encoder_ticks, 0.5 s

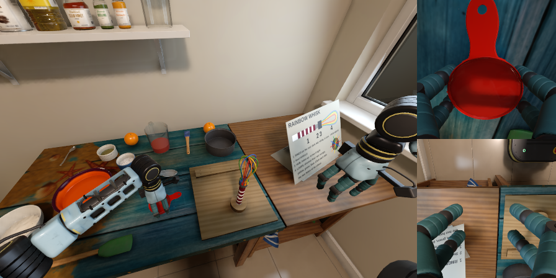R joints 128 111 -106 133 95 -113 -65, 285 -408 1021, 0 0 -100, -1 100 0, 53, tips 19 -35 131, 19 35 131, -19 35 131, -19 -35 131. L joints 50 26 -65 89 55 -94 67, 475 97 796, 0 0 -100, -98 -22 0, 62, tips 18 38 131, 19 -40 131, -19 -41 131, -19 38 131. Torso joints 680. Base. Camera 136 -20 1390, 74 -17 -65, -22 -97 0
3505,3308,846,3567,3127,760,1311,53,19,-35,131,19,35,131,-19,35,131,-19,-35,131,2619,2338,1311,3060,2668,978,2809,62,18,38,131,19,-40,131,-19,-41,131,-19,38,131,680,0,0,2048

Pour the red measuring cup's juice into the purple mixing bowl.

3505,3309,846,3567,3127,760,1311,54,19,-35,131,19,35,131,-19,36,131,-19,-36,131,2630,2343,1323,3078,2679,955,2819,47,18,28,130,19,-26,130,-19,-25,130,-19,23,129,680,0,0,2048
